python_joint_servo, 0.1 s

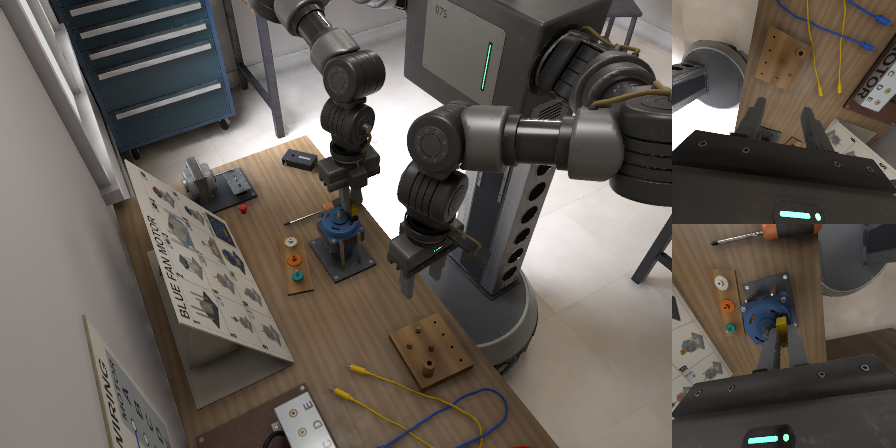R joints 109 -9 -107 98 -68 15 -68, 432 50 154, 0 -1 -100, -100 9 0, 12. L joints 122 44 -119 118 -74 17 73, 466 316 210, 0 0 -100, 100 5 0, 50. Torso joints 701. Base. Camera 819 681 895, -33 -59 -74, -85 53 -5
right.servo_j([1.894, -0.150, -1.875, 1.713, -1.184, 0.270, -1.190])
right.gripper.move(0.012)
left.servo_j([2.122, 0.770, -2.081, 2.061, -1.290, 0.292, 1.283])
left.gripper.move(0.050)
torso.move(0.701)
base.move(0.000, 0.000, 0.000)

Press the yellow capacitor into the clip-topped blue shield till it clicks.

right.servo_j([1.884, -0.145, -1.877, 1.709, -1.178, 0.264, -1.188])
right.gripper.move(0.008)
left.servo_j([2.122, 0.769, -2.081, 2.060, -1.290, 0.292, 1.282])
